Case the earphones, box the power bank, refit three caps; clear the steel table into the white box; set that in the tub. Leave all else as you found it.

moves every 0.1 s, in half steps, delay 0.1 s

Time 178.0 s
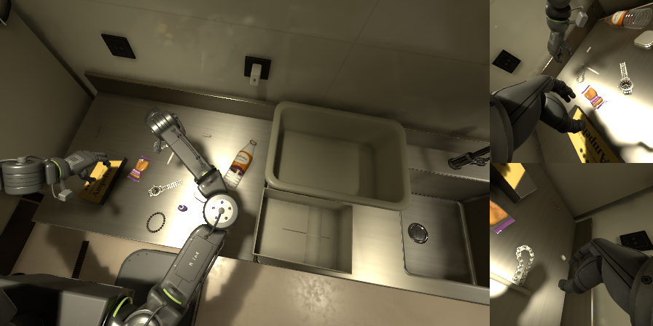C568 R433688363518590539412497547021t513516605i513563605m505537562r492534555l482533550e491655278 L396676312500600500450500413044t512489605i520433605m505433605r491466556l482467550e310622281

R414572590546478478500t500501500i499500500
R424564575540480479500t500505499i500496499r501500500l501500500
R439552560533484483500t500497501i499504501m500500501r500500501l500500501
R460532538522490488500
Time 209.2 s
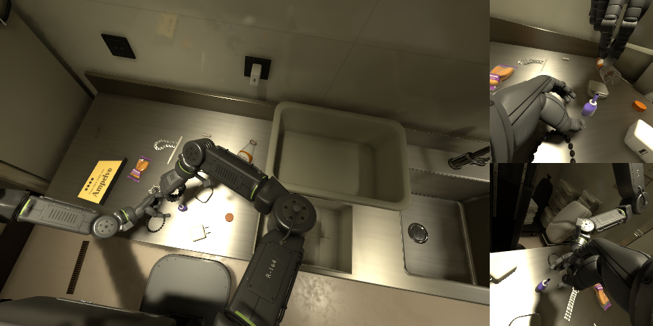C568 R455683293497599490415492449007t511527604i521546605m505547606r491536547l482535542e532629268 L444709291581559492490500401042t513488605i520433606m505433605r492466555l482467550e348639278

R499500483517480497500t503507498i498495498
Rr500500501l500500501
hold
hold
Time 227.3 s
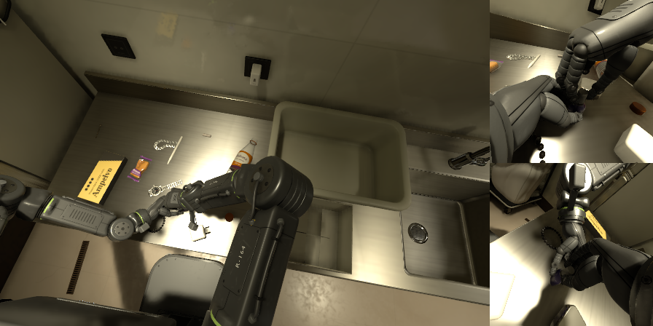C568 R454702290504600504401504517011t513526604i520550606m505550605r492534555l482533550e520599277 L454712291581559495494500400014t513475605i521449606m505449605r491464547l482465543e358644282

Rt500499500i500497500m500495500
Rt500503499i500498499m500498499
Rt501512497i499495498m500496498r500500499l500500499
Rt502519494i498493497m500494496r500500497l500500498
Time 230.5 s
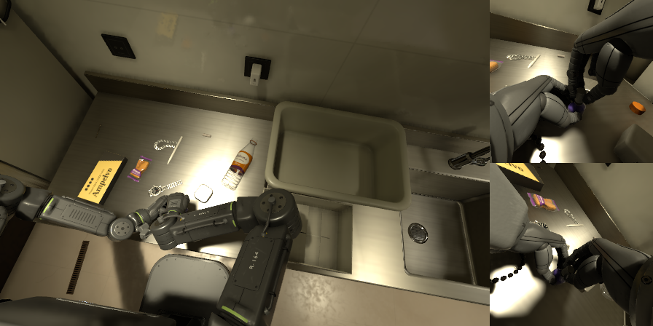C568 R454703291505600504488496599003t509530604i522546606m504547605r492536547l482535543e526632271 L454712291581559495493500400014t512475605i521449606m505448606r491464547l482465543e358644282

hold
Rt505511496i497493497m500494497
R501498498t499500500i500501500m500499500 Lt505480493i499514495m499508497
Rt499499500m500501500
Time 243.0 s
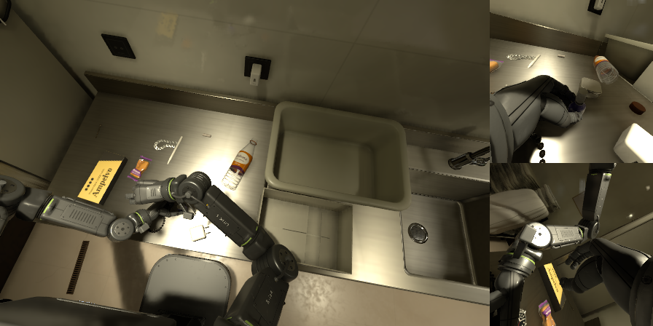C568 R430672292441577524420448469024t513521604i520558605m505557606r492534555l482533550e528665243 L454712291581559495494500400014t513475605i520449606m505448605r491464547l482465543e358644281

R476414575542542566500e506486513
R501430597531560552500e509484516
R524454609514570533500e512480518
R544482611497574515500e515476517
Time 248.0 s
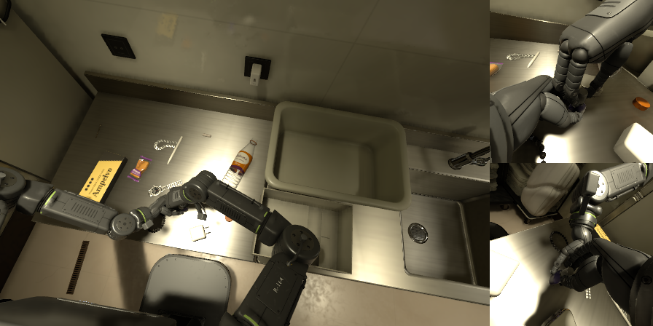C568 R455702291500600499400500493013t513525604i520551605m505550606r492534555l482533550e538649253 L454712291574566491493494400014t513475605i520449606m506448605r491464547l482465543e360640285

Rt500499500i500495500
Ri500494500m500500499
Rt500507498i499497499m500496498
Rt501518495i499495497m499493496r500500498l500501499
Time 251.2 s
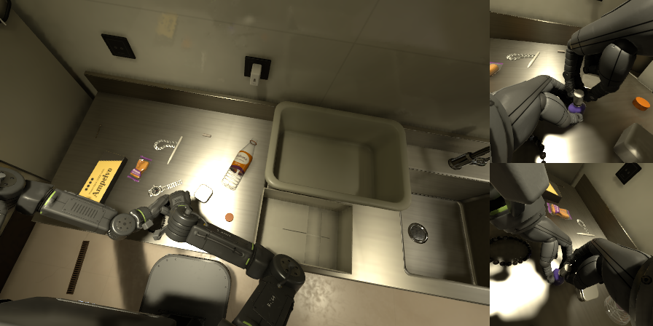C568 R455702291500600500462500593001t508531603i520551607m505538603r492536547l482535543e532666236 L454712291574566491493494400017t513477605i521448606m506447605r491464547l482465543e360640285

Rt501495500i499505499m501507500r500499501l500500501 Lt500505499i500493500m500495500r500501501l500500501
Rt502488501i500508499m501517502r500499504l501498502 Lt500510500i500488500m500490500l500501503
Rt503483501i500512499m501522502r500499503l500499504 Lt500513500i499485500m500485500r500502505
Rt502482501i500513499m500522502r500499506l500499503 Lt500510500i499488500r500501504l500502504
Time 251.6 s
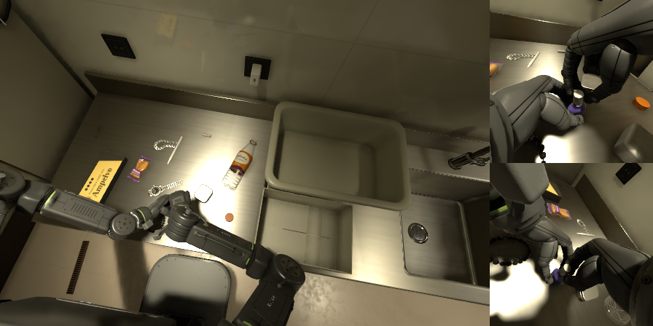C568 R455702291500600500462500593013t510526603i519556606m507546603r492535548l482534544e532666236 L454712291574566491493494400028t513482605i521441606m506441605r492465548l482465544e360640285

Rt502489500m499515501 Ll500500503
Rt501496500i500504500l500500503 Lr500500502
Rm499503500r500500502 Ll501500501
Rm499501500 Lr500500502l501500501
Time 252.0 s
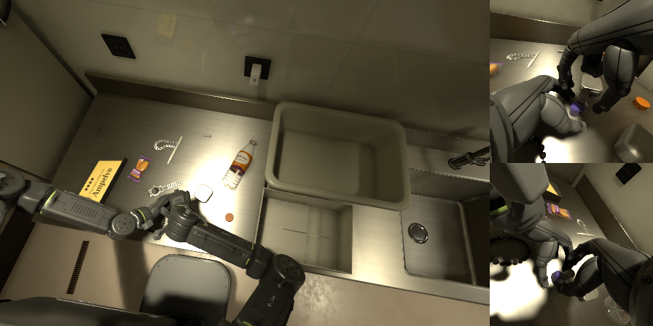C568 R455702291500600500462500593046t512510604i519569605m506568605r492534554l482533547e532666236 L454712291574566491493494400049t513492605i520429606m506430605r492466552l481466548e360640285

Rl500500501
Rl500500501 Lr500500502l500500501
hold
R500498500
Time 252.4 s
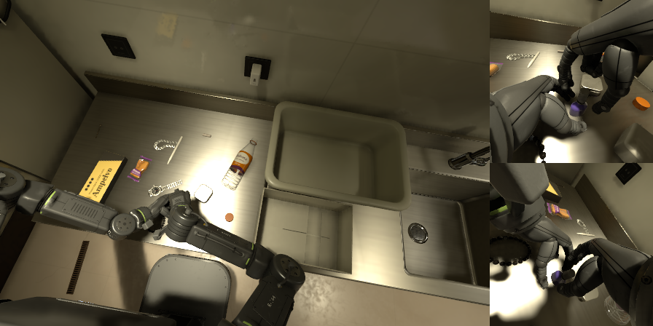C568 R455702291500600500462500593046t512510604i520568606m505569605r492534555l482533549e532666236 L454712291574566491493494400050t513492605i520429606m506430605r492466554l482466549e360640285

R500494500 Lr500500501
R501486498500496500500
R499476497500492500500
R499464497500482500500 L498498499
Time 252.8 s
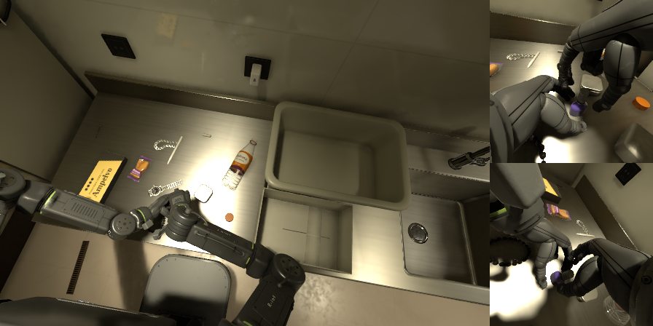C568 R455701291500600500461500592046t512510604i520568606m505569605r492534555l482533550e532666237 L454712291574566491493494400050t513492605i520429606m506430605r492466555l482467549e360640285

R499454497500472500500 L497496498
R501446498500462500500 L493492500501500498500
R501442498500456500500 L488490499502500497500
R499442497500452500500 L483484501503502495500
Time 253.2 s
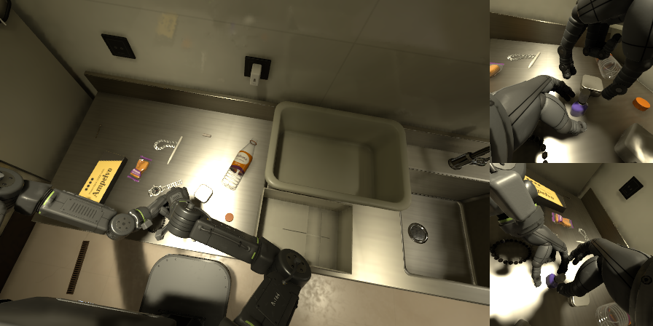C568 R455694291500600501447500585046t512510604i520568606m505569605r492534555l482533550e535662239 L453711291575566491493494400050t513492605i520429606m506430605r492466555l482467549e360640285

R501446498500452500500 L477480499504502493500
R499452497499454502500 L470474502506502492500
R500458500499458502500 L466470501505504489500
R500464500500464500500 L462466503505504489500
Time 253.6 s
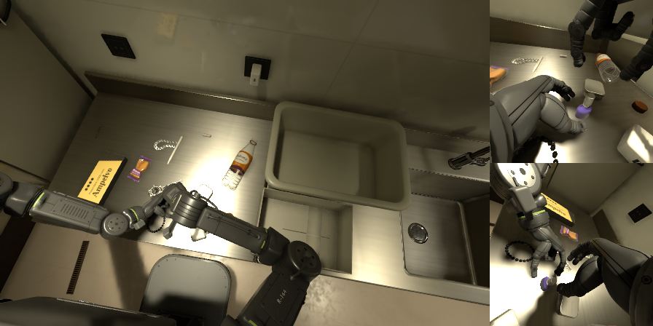C568 R455686291500600500427500568046t512510604i520568606m505569605r492534555l482533550e539655244 L449708292577564492492497400050t513492605i520429606m506430605r492466555l482467549e355639283

R498470499500472500500 L460466502505504489500
R499480497500482500500e509476516 L470474502
Re506484509
hold
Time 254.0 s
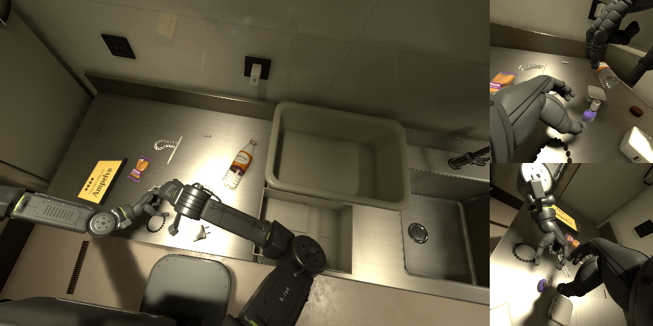C568 R455681291500600500417500556046t512510604i520568606m505569605r492534555l482533550e541651247 L444703292580560492490500400050t513492605i520429606m506430605r492466555l482467549e347636279

hold
hold
hold
L509492508509512504500
L516486520518526509500
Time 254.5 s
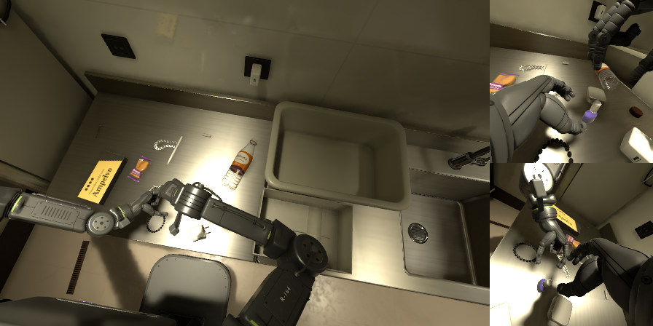C568 R455681291500600500417500556046t512510604i520568606m505569605r492534555l482533550e542650248 L443703292580559492490500401050t513492605i520429606m506430605r492466555l482467549e346635279

L522480529526536512500
L521478533526540515500
L518478534528540516500
L516478534528540516500
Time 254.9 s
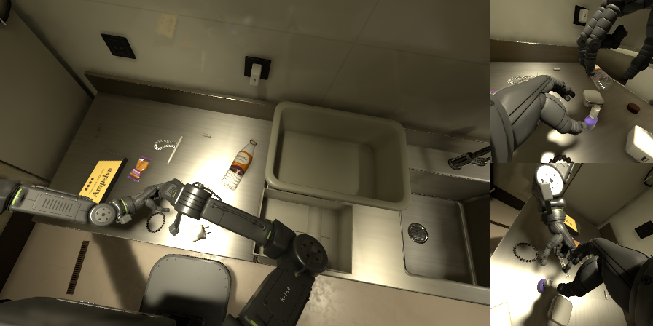C568 R455681291500600500417500556046t512510604i520568606m505569605r492534555l482533550e542650248 L446700296575565486474510404050t513492605i520429606m506430605r492466555l482467549e348631282

L513476535529540517500
L510476535529540517500
L506476535529540517500
L503478535529538517500
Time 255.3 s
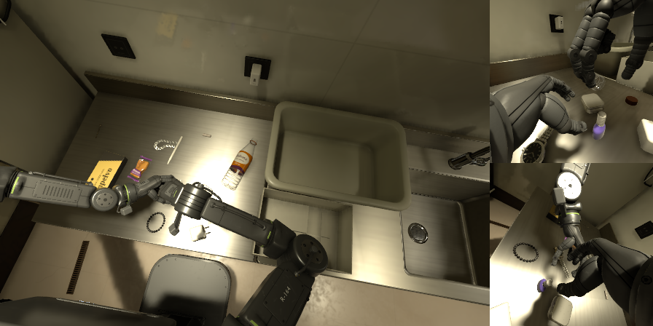C568 R455681291500600500417500556046t512510604i520568606m505569605r492534555l482533550e542650248 L448697302565574481452521415050t513492605i520429606m506430605r492466555l482467549e350625286

L501478534529538517500
L500476536529538517500
L497476537529538517500
L495476537528538519500
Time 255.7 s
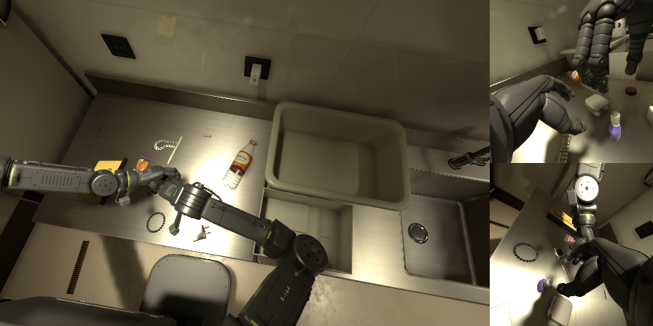C568 R455681291500600500417500556046t512510604i520568606m505569605r492534555l482533550e542650248 L448694309552584481430528434050t513492605i520429606m506430605r492466555l482467549e350621287

L489478538527536518500
L486478539527536518500
L483476539527536518500
L482474538527536518500
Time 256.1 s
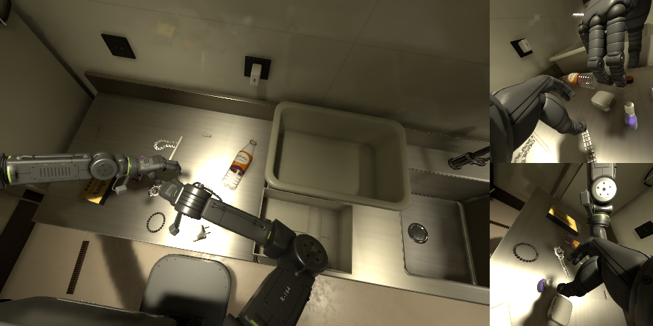C568 R455681291500600500417500556046t512510604i520568606m505569605r492534555l482533550e542650248 L446691315539591485416529455050t513492605i520429606m506430605r492466555l482467549e348626284

R501498498 L480474537525536517500
L478474536525536517500
L477476535523536515500
L474474536522536517500
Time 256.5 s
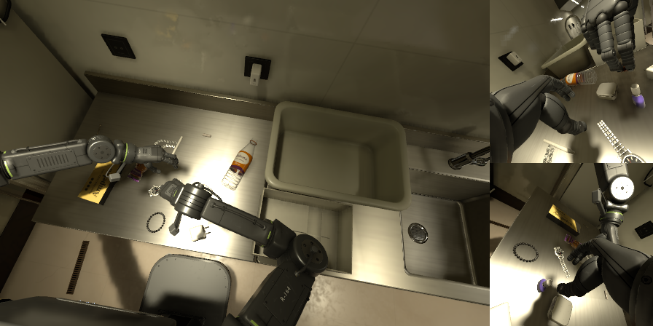C568 R455681291500600500417500556046t512510604i520568606m505569605r492534555l482533550e542650248 L443687321529595491407526474050t513492605i520429606m506430605r492466555l482467549e349626284

L474472536522536517500
L471472536522536517500
L470470535521536516500
L468470534521534516500
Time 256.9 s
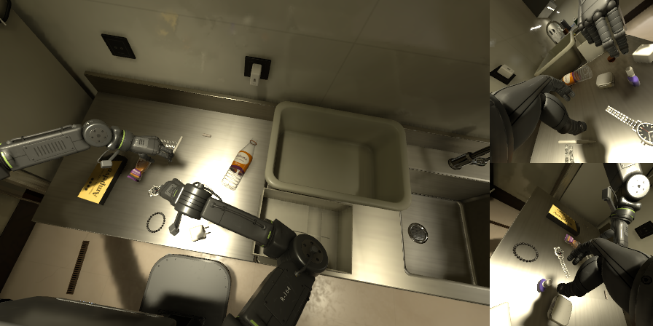C568 R455681291500600500417500556046t512510604i520568606m505569605r492534555l482533550e542650248 L438683328518598499402518499050t513492605i520429606m506430605r492466555l482467549e351624287

L466468533518534517500
L465468532518534517500
L463466531516534515500
L463466526514532514500
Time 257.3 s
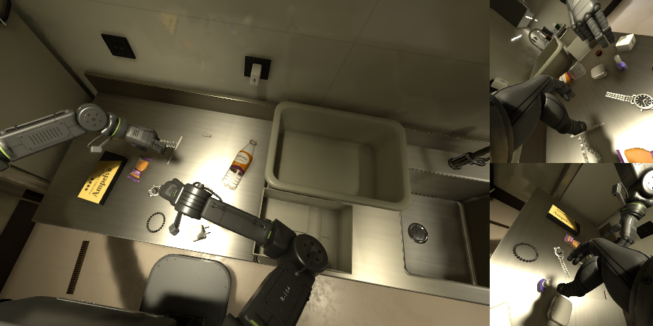C568 R455681291500600500417500556046t512510604i520568606m505569605r492534555l482533550e542650248 L432679333510599506402509517050t513492605i520429606m506430605r492466555l482467549e353622288

L473474518509524511500
L484486509
hold
hold
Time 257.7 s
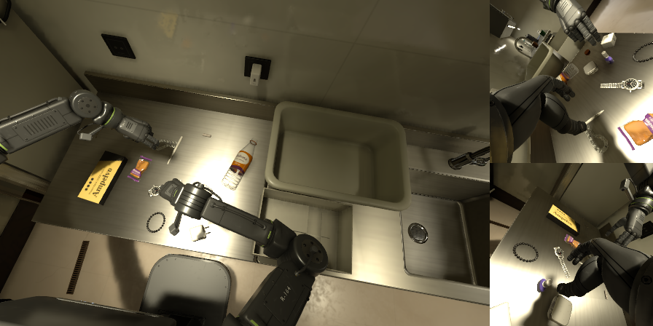C568 R455681291500600500417500556046t512510604i520568606m505569605r492534555l482533550e542650248 L427675337505599511405501532050t513492605i520429606m506430605r492466555l482467549e354619289

hold
hold
B500497500
B500487500
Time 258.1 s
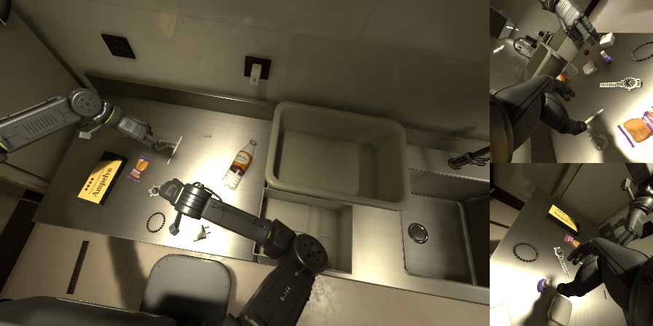C568 R455681291500600500417500556046t512510604i520568606m505569605r492534555l482533550e542650248 L427675338505599511405501532050t513492605i520429606m506430605r492466555l482467549e355619289

B500473500
L509496497502500501500 B500460499
B499450498
B499444499
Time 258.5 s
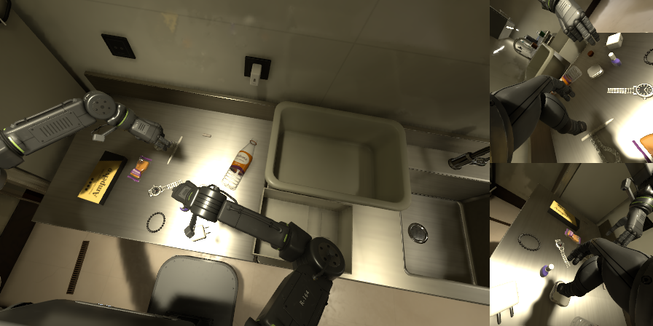C568 R471681288500600500417500556046t512510604i520568606m505569605r492534555l482533550e559649244 L444675335505599511405501532050t513492605i520429606m506430605r492466555l482467549e371619287

B499441499
B500441499
B500446499
B500454499
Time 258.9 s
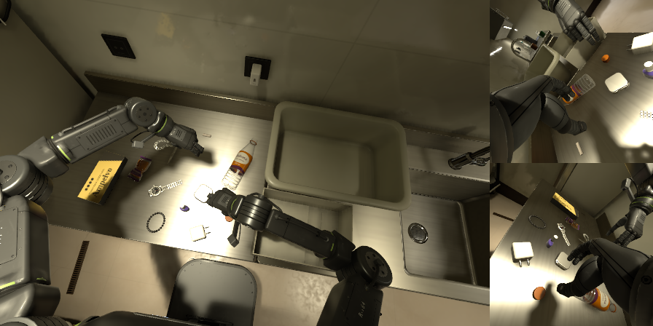C568 R497681284500600500417500556046t512510604i520568606m505569605r492534555l482533550e583650240 L469674331505599511405501533050t513492605i520429606m506430605r492466555l482467549e396619283

B499464499
B500477499
B500491500
hold
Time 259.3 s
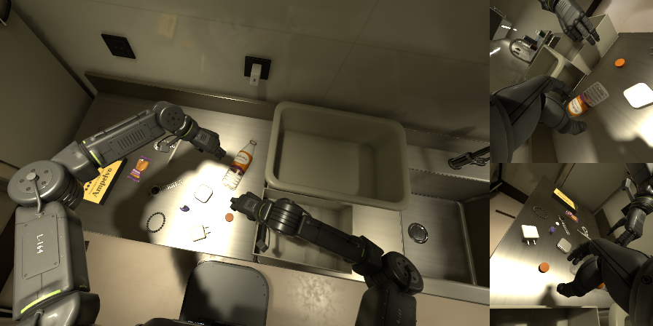C568 R509681282499600500418499557046t512510604i520568606m505569605r492534555l482533550e593650238 L481674328504599512406500533050t513492605i520429606m506430605r492466555l482467549e406619281

hold
hold
hold
hold
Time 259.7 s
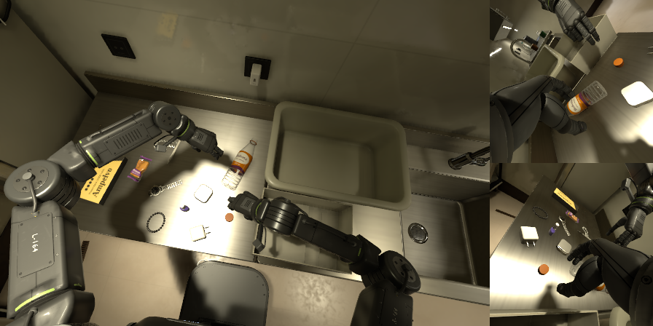C568 R507681282500600500417500556046t512510604i520568606m505569605r492534555l482533550e594650238 L479675329505599511406501533050t513492605i520429606m506430605r492466555l482467549e406619281

hold
hold
hold
Li500499500
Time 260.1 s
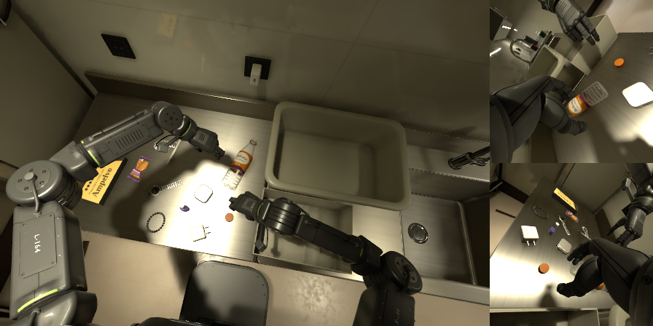C568 R507681282500600500417500556046t512510604i520568606m505569605r492534555l482533550e594650238 L480674329505599511406501533050t513492605i520429606m506430605r492466555l482467549e407619281

Lt500504500i500495500m499497500r500501504l500501501
Lt500511500i499488500m499491500r500500520l501503512
Lt500516499i498484499m498485500r498482541l499493532
Lt500515498i498487498m498484500r497452542l495465540
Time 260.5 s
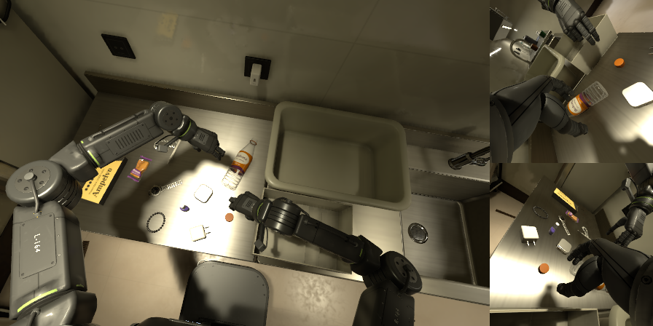C568 R507681282500600500417500556046t512510604i520568606m505569605r492534555l482533550e594650238 L480674329505599511406501533064t512499605i519421606m505424606r492468568l483470557e407619281

Lr497449527l493447525
Lt500504499r500466508l494457507
Lr501483498l500479496
Lr501491498l500490495
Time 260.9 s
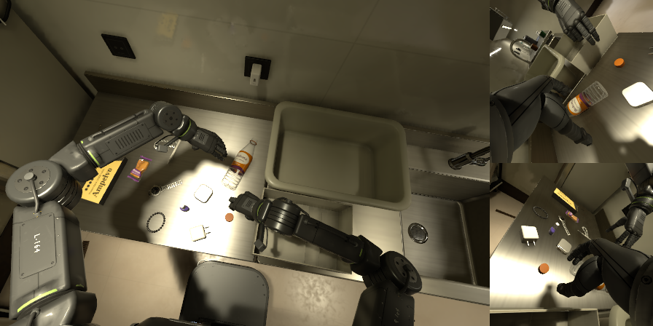C568 R507681282500600500417500556046t512510604i520568606m505569605r492534555l482533550e594650238 L480674329505599511406501533081t512511603i517413605m503411606r489418604l476420590e407619281

hold
Ll500495497
hold
R498504499500502500500t500499500i500501500 L504502498t500496502i500502501m500503500r500503500l499500500
R490524501500512500500 L521512502503504499500m500504500r500504500l499500500
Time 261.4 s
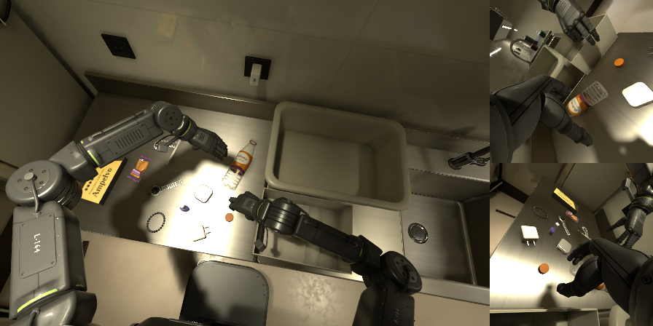C568 R507681282500600500417500556046t512510604i520568606m505569605r492534555l482533550e594650238 L480674329505599511406501533081t512511603i517413605m503411606r490410602l477414587e407619281

R481548504500524500500 L542528506506506499500t500497501i500501500
R470580506500540500500 L570546513509510497500
R463598509500548500500 L590562519512514496500l500499499
R466594508500546500500 L604572521513516494500
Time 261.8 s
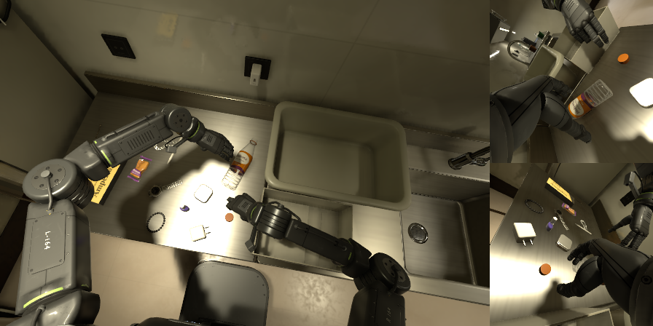C568 R503692283500600499429500570047t512510604i520569606m505569605r492534555l482533550e588657236 L489681331507599515407501537080t512507604i517414605m503414605r490414602l476416588e415623284

R471578505501538498500 L604572521513516494500
R482548502503524499500 L590560516512514496500e603536511
L569546512511510498500e584524508
L542528506
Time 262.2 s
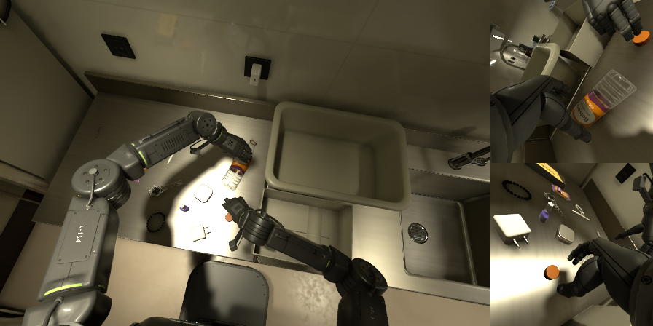C568 R500701284500600500441500581047t512510604i520569606m505569605r492534555l482533550e582664233 L503690334510598519410501544080t512507604i517414605m503414605r490414602l477418589e428629286

hold
R498500499
hold
hold
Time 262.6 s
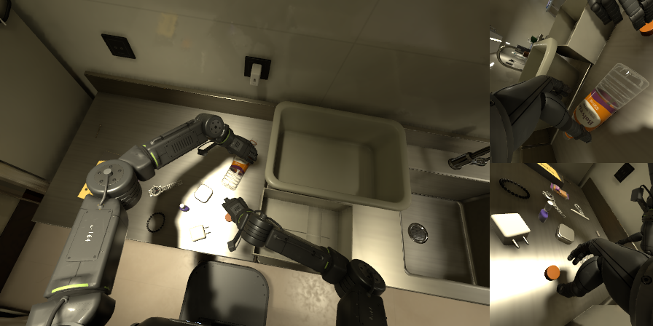C568 R500702284500600500442500581047t512510604i520569606m505569605r492534555l482533550e581665233 L506693335511597522411500546080t512507604i517414605m503414605r490414602l477418589e434631286

hold
R490522493500502500500 L502518489
R481544492 L504538486501502498500
R481560492 L505554489
R487562494500500500500 L505560496
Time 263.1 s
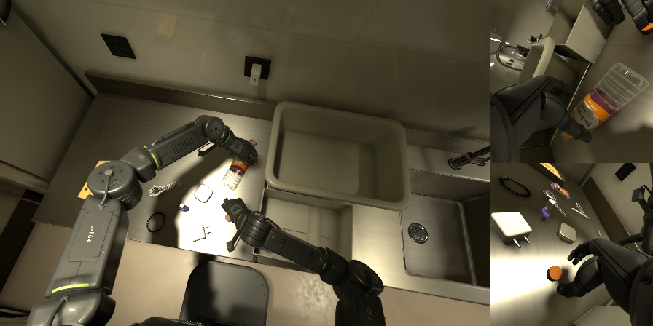C568 R498705284500600500443500582047t512510604i520569606m505569605r492534555l482533550e580666232 L507696335511597522411500546080t512507604i517414605m503414605r490414602l477418589e434632286

R494546494 L505560503500500500500
L507558504
L505540503
hold
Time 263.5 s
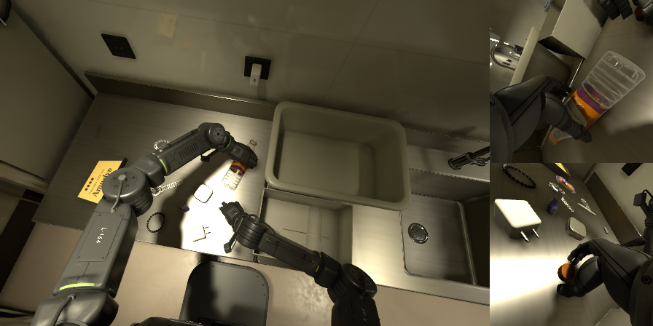C568 R497713283500600500443500582047t512510604i520569606m505569605r492534555l482533550e578668230 L508707335512597521411501546080t512507604i517414605m503414605r490414602l477418589e442639284

L501506498
hold
hold
hold
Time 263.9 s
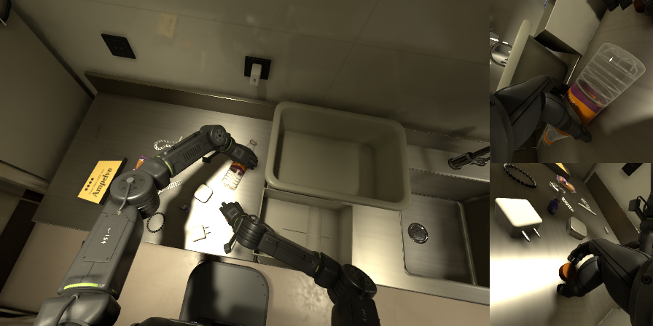C568 R497713283500600500443500582047t512510604i520569606m505569605r492534555l482533550e577668230 L508708335512597522411500546080t512507604i517414605m503414605r490414602l477418589e443639283

hold
hold
L498498496
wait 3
Rt500505500i500496500m500495500 Lt500495500i500506500m500504500r500504500l500505502
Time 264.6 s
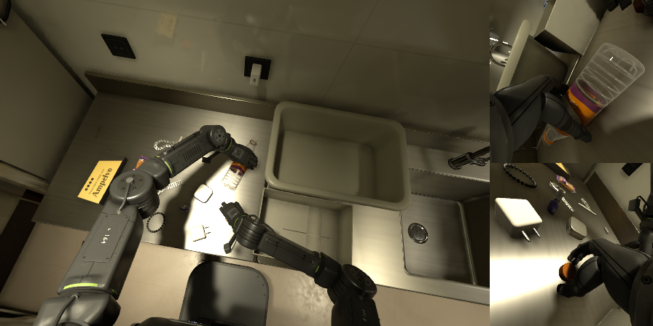C568 R497713283500600500443500582047t512510604i520569606m505569605r492534555l482533550e577668230 L508708335512597522411500546080t512507604i517414605m503414605r490414602l477418589e443639283

hold
Rt500505500i500495500m500495500 Lt500495500i500505500m500504500r500504500l500505502
Rt500504500i500495500m500495500 Lt500496500i500505500m500505500r500505500l500505501
Rt500504500i500494500m500495500 Lt500495500i500506500l499504500
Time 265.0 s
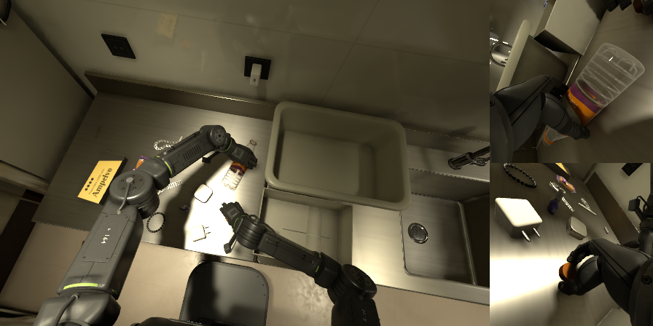C568 R497713283500600500443500582036t512515604i520564606m505563605r492534555l482533550e577668230 L508708335512597522411500546068t513501605i517421605m503419605r490419602l478426592e442639283

Rt500504500i500494500m500495500 Lt500495500m500505500r500505500l499503500
Rt500504500i500494500m500495500 Lt500495500i500505500m500505500r500505500l499500499
Rt500504500i500494500m500495500 Lt500495500i500506500m500505500r500505500l499498498
Rt500501500i500494500m500495500 Lt500499500i500501500m500505500r500505500
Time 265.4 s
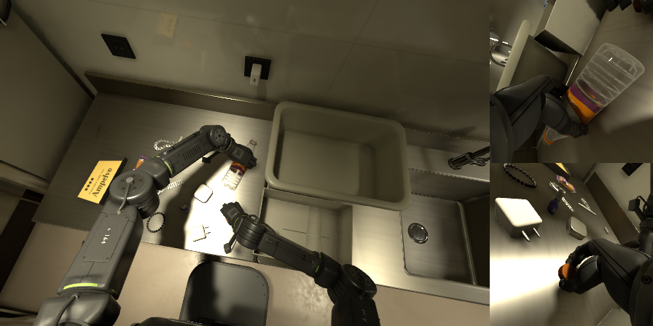C568 R497713283500600500443500582026t512518605i520557606m505557605r492534555l482533550e577668230 L508708335512597522411500546057t512496604i517427605m503426605r490425602l477431593e442639283

Rt500502500i500498500m500499500 Lt500501500m500505500r500505500
Rt501508499i500497499m500499499r500500499l501500499 Lm500505500r500505500l500502499
Rt501514497i500496498m500497498r500500497l501500498 Lt500495500i500502500m500500499r500505500l500501500
Rt501514497i499495498m500496498 Lt500489500i500505500r499500500
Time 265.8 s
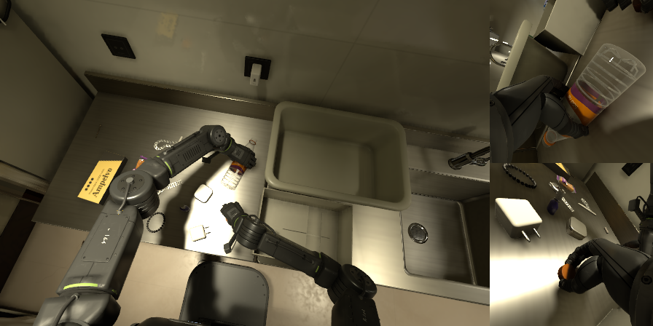C568 R497713283500600500443500582025t513519605i520556606m505557605r492534554l482533549e577668230 L508708335512597522411500546057t513498604i517428605m503429605r490430602l477432591e442639283

Rt501514497i499492498m500493498l500500498 Lt500483500i500507500m500500499
Rt501512497r500500498l500500498 Lt500485500m500503500r500501500
Rr500500498 Li500508500m500505500l500501500
Rt501513497r500500498l500500498
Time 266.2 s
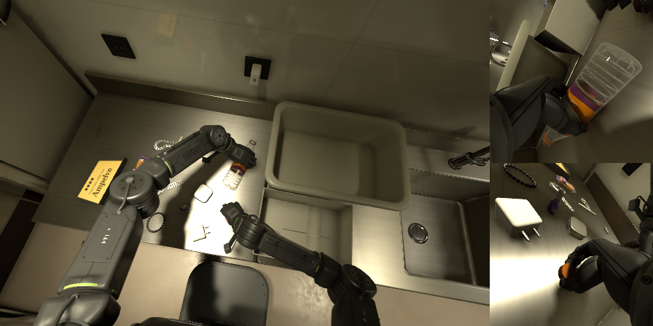C568 R497713283500600500443500582024t513520604i520556606m505556605r492534552l482533547e577668230 L508708335512597522411500546053t513494605i517428605m503428605r489428602l477431592e442639283

hold
Rr500500498l500501498
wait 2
R500470500502496501500t502516496i499492498m500493498r499501498l500501499 L498470496506502499500t499485499i500508500
R503436499506488506500 L497440493514506500500r501502500e452466514
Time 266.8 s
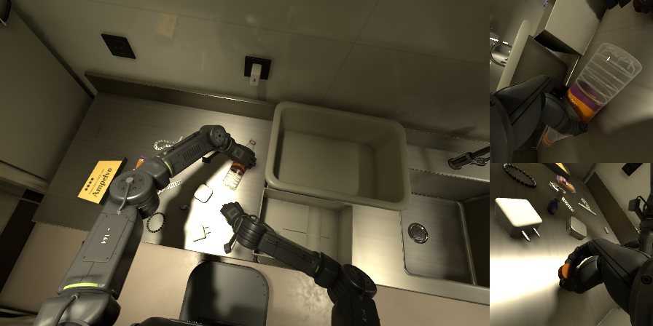C568 R497712283500600500442500582024t513519604i520555606m505556605r492534549l482535544e578668230 L508708335512597522412500547052t513494605i517429605m503429605r489429602l477432592e442639284

R509400501514474514500l500501499 L487416487532516499500t499484498i500509499m500505499l500501500e415450513
R518376502523458523500r500501499 L478406478549524499500e394438509
R529364507532446528500i498491497m499492497 L466408465560530499500
R538360511535440530500r500501499 L455410456566532498500t501485499
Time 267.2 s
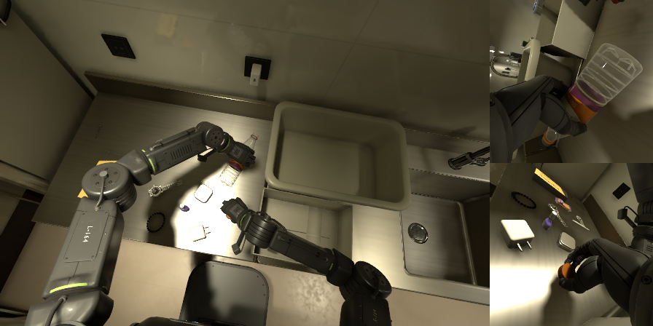C568 R499695285489599510428485568023t513520604i521555606m505556605r492535547l482535543e588660232 L505694334515589542417488554051t512493604i518430605m503429605r490429602l476433592e426630285

R547360517534438532500 L446418447566534498500
R552362523534436532500 L438424445567534497500
R557362530533438534500e578384501 L435432442567536497500
R561364538534442535500e552426491 L432436440567536497500
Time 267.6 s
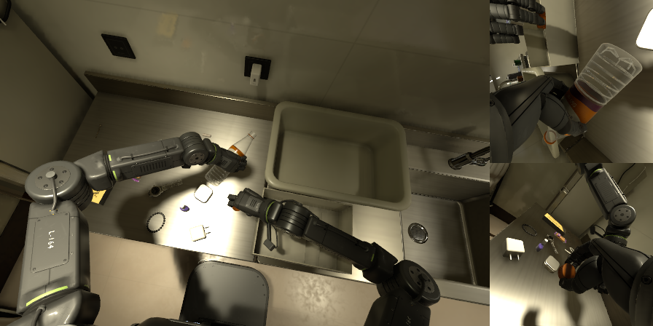C568 R506673288468593519414463534023t513520604i520555605m505555605r492536547l482536543e603642233 L496681327526568569427467560051t512494604i518430605m503429605r490429602l476433592e406622280

R561362545536442536500 L427442440569536498500
R557362548538442537500 L426446439569534498500
R548364551537440539500 L423450439569534498500
R532370553535440538500 L422454441568532499500
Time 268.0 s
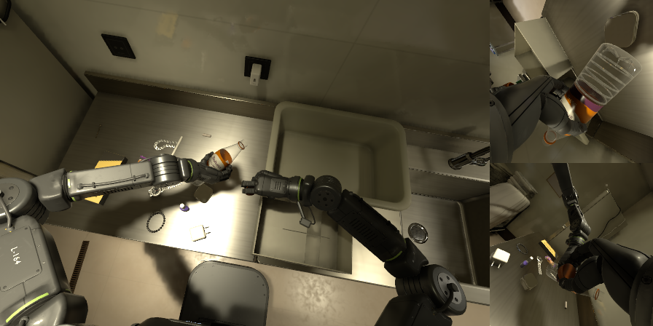C568 R514652295445581521417444498023t513520604i520555605m505555605r492536547l482536543e605639233 L485671318541538583438445556051t512494604i518430605m503429605r490429602l476433592e388619268

R502388552533442534500 L428460445563530499500
R470414545531448530500e420506588 L438468452553526499500
R448456535522462522500e424506575 L459478468536518500500
R441494523514476514500e436510553 L479488481
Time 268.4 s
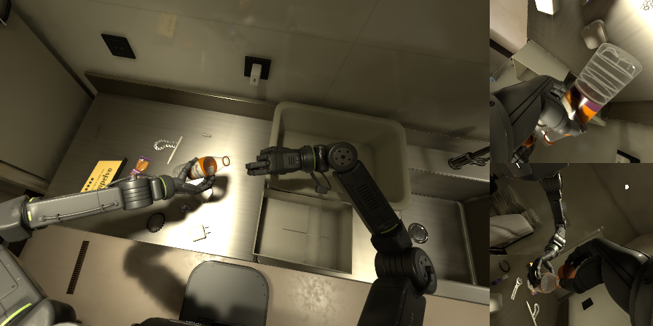C568 R513637302429568516431435468023t513520604i520555605m505555605r492536547l482536543e597640242 L476665311553514584445430546051t512494604i518430605m503429605r490429602l476433592e378618256

R442520515
R450532507
R466526504
hold
